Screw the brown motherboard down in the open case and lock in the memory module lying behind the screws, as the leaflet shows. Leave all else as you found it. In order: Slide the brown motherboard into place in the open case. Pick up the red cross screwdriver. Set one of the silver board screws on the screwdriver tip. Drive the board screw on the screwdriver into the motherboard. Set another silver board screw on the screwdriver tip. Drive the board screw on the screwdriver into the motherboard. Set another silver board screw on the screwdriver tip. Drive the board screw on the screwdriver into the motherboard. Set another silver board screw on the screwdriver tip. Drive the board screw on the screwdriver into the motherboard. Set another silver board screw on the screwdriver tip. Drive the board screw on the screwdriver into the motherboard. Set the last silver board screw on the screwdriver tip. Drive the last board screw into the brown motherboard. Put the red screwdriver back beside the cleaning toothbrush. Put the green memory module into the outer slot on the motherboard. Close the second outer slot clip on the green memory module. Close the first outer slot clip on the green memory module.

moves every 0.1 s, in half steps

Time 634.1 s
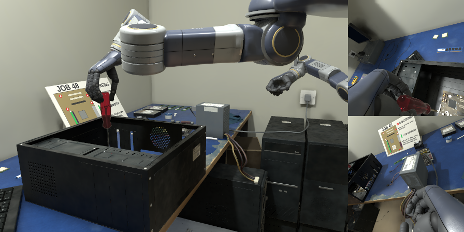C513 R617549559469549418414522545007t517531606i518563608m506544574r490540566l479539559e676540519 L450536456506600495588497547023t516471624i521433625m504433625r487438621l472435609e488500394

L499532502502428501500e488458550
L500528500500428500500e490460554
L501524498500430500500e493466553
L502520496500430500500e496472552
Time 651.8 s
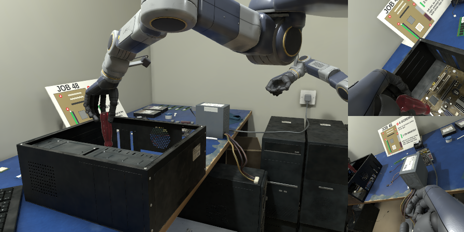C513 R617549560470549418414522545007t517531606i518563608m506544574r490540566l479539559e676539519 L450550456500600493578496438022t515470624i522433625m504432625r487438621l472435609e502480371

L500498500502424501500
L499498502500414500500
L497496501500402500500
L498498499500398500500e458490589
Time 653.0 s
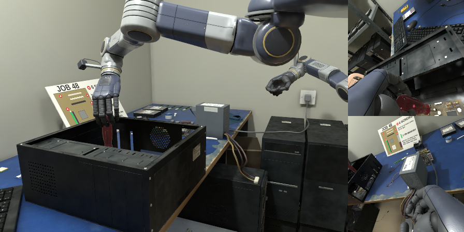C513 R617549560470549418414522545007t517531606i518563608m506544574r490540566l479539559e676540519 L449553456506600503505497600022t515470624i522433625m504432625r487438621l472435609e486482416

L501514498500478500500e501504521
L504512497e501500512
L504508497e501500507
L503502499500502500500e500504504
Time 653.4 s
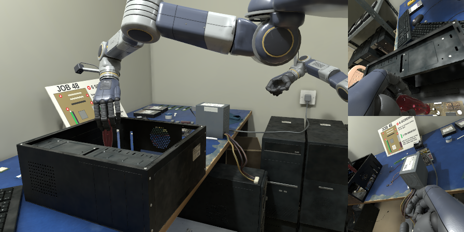C513 R617549560470549418414522545007t517531606i518563608m506544574r490540566l479539559e676540519 L449556456506600503501497600022t515470624i522433625m504432625r487438621l472435609e486482418

hold
L501498498
hold
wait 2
L506500497
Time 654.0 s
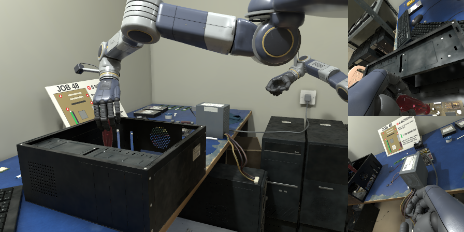C513 R617549560470549418414522545007t517531606i518563608m506544574r490540566l479539559e676540519 L449556456506600503501497600022t515470624i522433625m504432625r487438621l472435609e486483418

hold
L504500497
L504502497
L504504497
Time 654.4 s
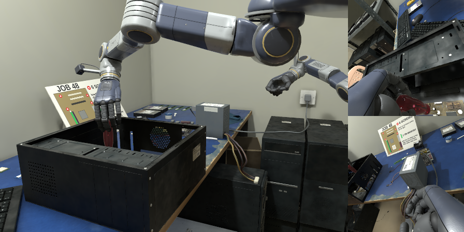C513 R617549560470549418414522545007t517531606i518563608m506544574r490540566l479539559e676540519 L450557455506600503501497600022t515470624i522433625m504432625r487438621l472435609e486483418

Lt505463483m501517493
hold
hold
L499500502498536499500
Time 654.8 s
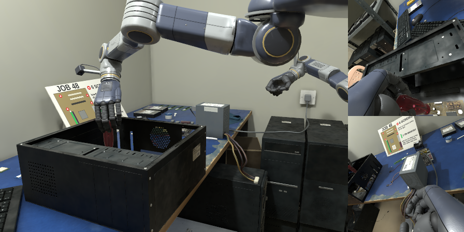C513 R617549560470549418414522545007t517531606i518563608m506544574r490540566l479539559e676540519 L450557455506600503501497600022t515470624i522433625m503432625r487438621l472435609e486483418

L498502504498574499500
L502502501498586499500e502496458
L504500500498586499500
L504500500500588500500e506498440
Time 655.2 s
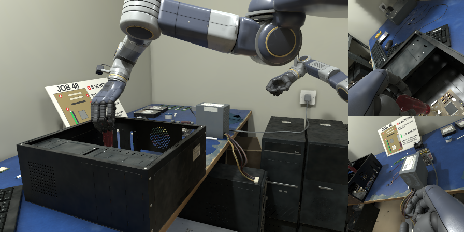C513 R617549560470549418414522545007t517531606i518563608m506544574r490540566l479539559e676540519 L450557456507600497558498582022t515470624i522433625m503432625r487438621l472435609e487481409

L503502499502588501500
L504502497500586500500
L505500498500586500500
L504500497502586501500
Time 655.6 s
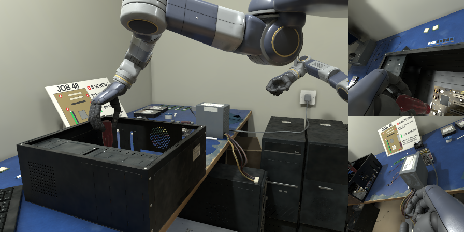C513 R617549560470549418414522545007t517531606i518563608m506544574r490540566l479539559e676540519 L450557456504600493596498527022t515470624i522433625m503432625r487438621l472435609e490479394

L504502497502586501500
L504502497500586500500e532498433
L505500496500584500500
L503502495501578498500
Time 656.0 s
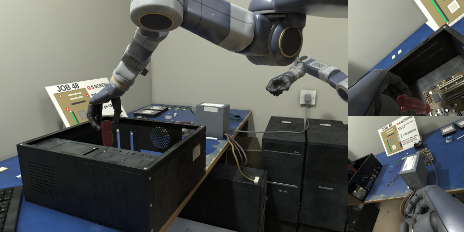C513 R617549560470549418414522545007t517531606i518563608m506544574r490540566l479539559e676540519 L450557456499600492593498463022t515470624i522433625m503432625r487438621l472435609e497479378

L502502496501570498500e523498465
L500500496503566499500e517490480
L498500495502562501500
L498500495500560500500
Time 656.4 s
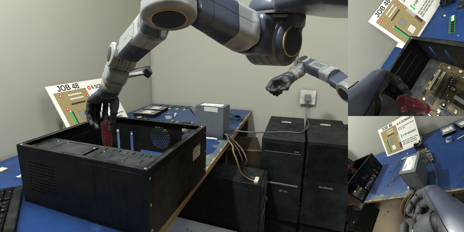C513 R617549560470549418414522545007t517531606i518563608m506544574r490540566l479539559e676540519 L450557456496600493566498425022t515470624i522433625m503432625r487438621l472435609e502480371

L500500496500564500500
L501500494500570500500e496574491
L501500494500574500500
L501500498500580500500
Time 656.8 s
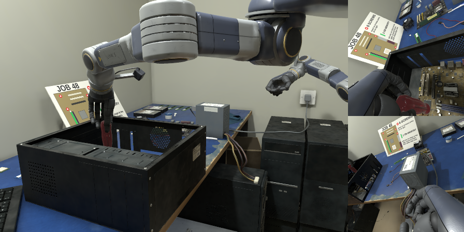C513 R617549560470549418414522545007t517531606i518563608m506544574r490540566l479539559e676540519 L450557455493600497514498401022t515470624i522433625m503432625r487438621l472435609e501496369

L501500498500586500500e466540548
L501500498499588502500
L499500497499588502500
L500500496497588501500e460498581
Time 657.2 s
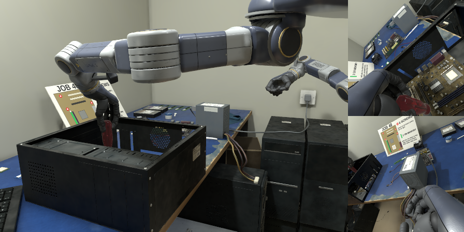C513 R617549560470549418414522545007t517531606i518563608m506544574r490540566l479539559e676540519 L450557455493600502450499413022t515470624i522433625m503432625r487438621l472435609e493503381

L499500497497588501500
L499500497499586502500
L500500500499586502500e474488597
L498500499496588503500
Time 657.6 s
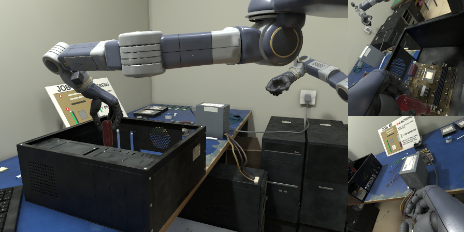C513 R617549560470549418414522545007t517531606i518563608m506544574r490540566l479539559e676540519 L450557455496600507407499462022t515470624i522433625m503432625r487438621l472435609e486501400

L499500497496576503500
L501500498497542501500
hold
hold
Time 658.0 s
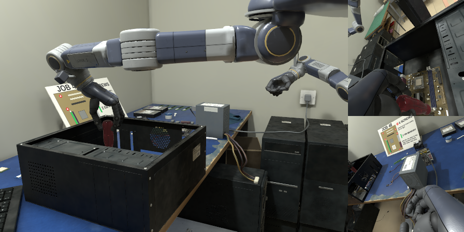C513 R617549560470549418414522545007t517531606i518563608m506544574r490540566l479539559e676539519 L450557455498600508400499497022t515470624i522433625m503432625r487438621l472435609e485500411

L500500496499500502500
hold
L501498498
L501492498
